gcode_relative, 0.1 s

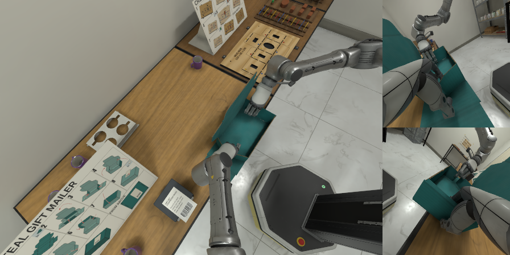R 556 -125 758, 7 7 -100, -4 100 7, 12, tips 17 38 132, 25 66 136, 6 66 135, -11 73 130. L 525 142 762, -14 -23 -96, 2 97 -23, 29, tips 15 -19 122, 16 -82 123, 7 -47 80, -11 -43 71. Base. Camera 528 393 1548, 27 -31 -91, -81 -58 -4

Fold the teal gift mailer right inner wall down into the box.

T1 G91 G1 X0.0 Y0.0 Z0.0 A0.0 B0.0 C0.0 S0.4
T1 M100 (thumb) 0.0 2.1 0.0
T1 M100 (middle) -0.3 -2.0 0.3
T2 G91 G1 X0.0 Y0.0 Z0.0 A0.0 B0.0 C0.0 S29.0
